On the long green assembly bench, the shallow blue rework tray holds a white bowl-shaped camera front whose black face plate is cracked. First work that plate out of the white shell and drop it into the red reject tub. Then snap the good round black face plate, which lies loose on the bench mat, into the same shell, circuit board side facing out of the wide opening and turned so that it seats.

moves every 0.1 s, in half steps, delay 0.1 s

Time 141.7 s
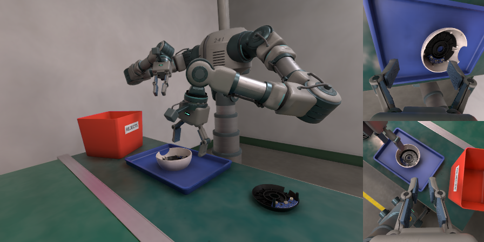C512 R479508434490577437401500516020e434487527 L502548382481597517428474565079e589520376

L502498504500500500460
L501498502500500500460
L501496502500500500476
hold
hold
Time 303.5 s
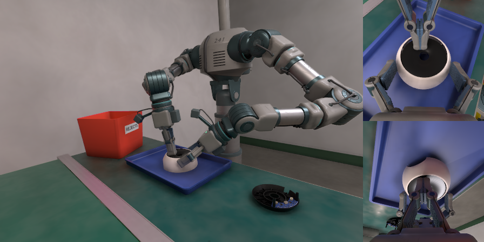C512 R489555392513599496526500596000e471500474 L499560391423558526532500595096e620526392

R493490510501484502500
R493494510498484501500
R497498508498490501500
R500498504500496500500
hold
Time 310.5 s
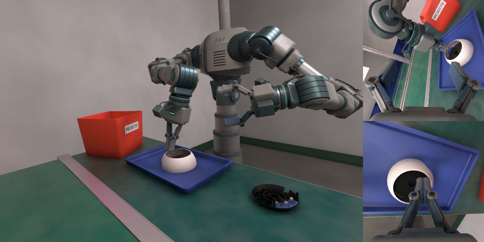C512 R487550391471596501413473541000e478487466 L528517379405512529521592532096e639528415

R500496500505454511500 L514448492467514528500
R497494499504452514500 L511456495473512523500
R498494501504452514500 L508468499481508515500
R500494500506454513500 L504482500489504509500
R500494500505454511500
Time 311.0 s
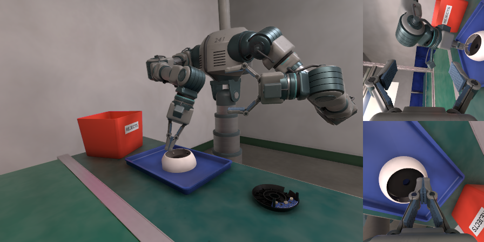C512 R487550390461592491408461498000e475484467 L531508377407502536506599509096e633532414

R500496500505452511500 L501496502
R499496498504452514500
R499496498503458512500
R500500500504466509500
R501504502502476505500e495508504
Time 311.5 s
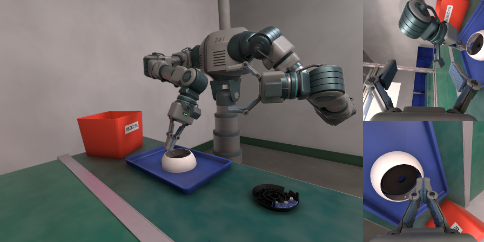C512 R487550389458588478421452461000e471481468 L531508377407502536505599509096e633532414

R501506502501488502500
R501504502
R501500502
L502496504
hold
hold
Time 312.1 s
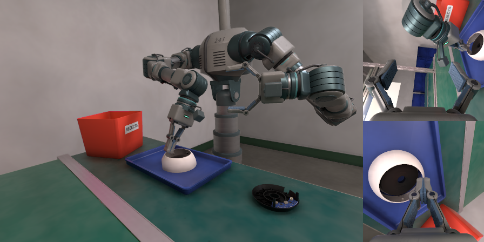C512 R487551389458588476424452457000e471483469 L531508377407502536505599509096e633532414

hold
hold
L500496504
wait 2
R500496504500500500516 L501496502498500501460
L501496502498500501460
L499496503500500500460
L500496504500500500460
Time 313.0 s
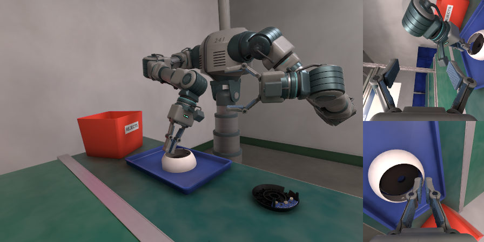C512 R487551389458588476424452457016e471483469 L530508377407502536505599509073e633532413

L502496504500500500460
L501498502500500500466
hold
hold
hold
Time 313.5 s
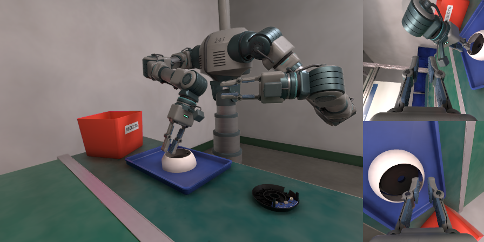C512 R487551389458588476424452457016e471483469 L530508377407502536505599509018e633532414

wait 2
R500500500
R500504500
R497510499
R495514498
R493514499
R493512499498500501500
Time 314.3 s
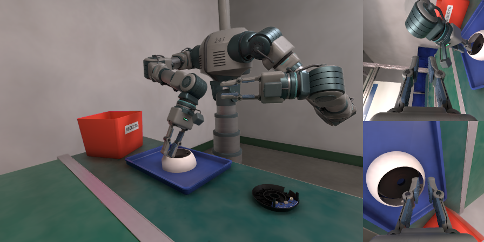C512 R486554388458588477424452456016e472485469 L530508377407502536505599509018e633532414

R493508499
R496506500
R498504501
hold
hold
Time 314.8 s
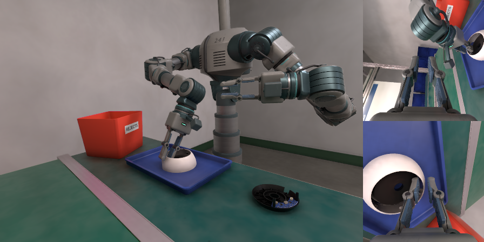C512 R485557387458587476424451457016e472486469 L530508377407502536505599509018e633532414

R500496504500500500484
hold
hold
hold
hold
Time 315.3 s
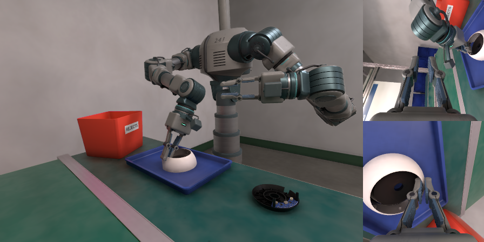C512 R485557387458587476424451457003e472486469 L530508377407502536505599509018e633532414

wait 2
R501494502
R501488502
R501480502
R502472504
R500468504
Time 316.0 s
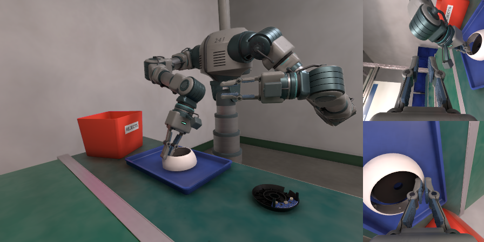C512 R485554387458587476424452457003e472484469 L530508377407502536505599509018e633532414

R499466503
R501468502
R501468502
R499472503 L502496504
R500480504
